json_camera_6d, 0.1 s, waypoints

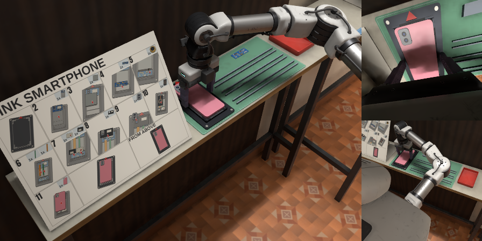R 49 -75 1096, 0 68 74, 76 -48 44, 88. Base. Camera 783, 1 -68 -74
{"arm": {"position": [0.049, -0.075, 1.096], "rotation": [-0.653, -0.558, 0.512, 0.757, -0.479, 0.444], "gripper": 0.088}, "base": [0.000, 0.000, 0.000]}

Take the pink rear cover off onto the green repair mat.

{"arm": {"position": [0.049, -0.075, 1.096], "rotation": [-0.646, -0.561, 0.517, 0.763, -0.470, 0.443], "gripper": 0.066}, "base": [0.000, 0.000, 0.000]}
